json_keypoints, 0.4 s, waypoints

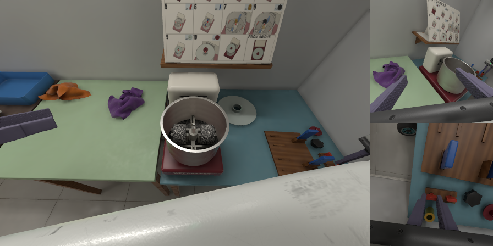R 178 -679 54, 0 0 -100, 98 -20 0, 27. L 388 276 345, 51 -79 -34, -66 -62 42, 128. Base. Camera 141 -14 595, 56 -11 -82, -19 -98 0
{"right": {"points": [177.8, -679.5, 174.0, 155.0, -674.4, 54.0, 200.8, -683.7, 54.0]}, "left": {"points": [326.9, 370.3, 386.4, 339.3, 230.2, 376.7, 437.6, 321.4, 314.0]}, "base": [0.0, 0.0, 0.000]}

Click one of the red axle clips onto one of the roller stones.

{"right": {"points": [183.7, -665.4, 262.9, 173.9, -663.0, 143.0, 193.6, -667.0, 142.9]}, "left": {"points": [326.8, 370.5, 386.4, 339.2, 230.4, 376.7, 437.5, 321.6, 314.1]}, "base": [0.0, -0.1, 0.000]}
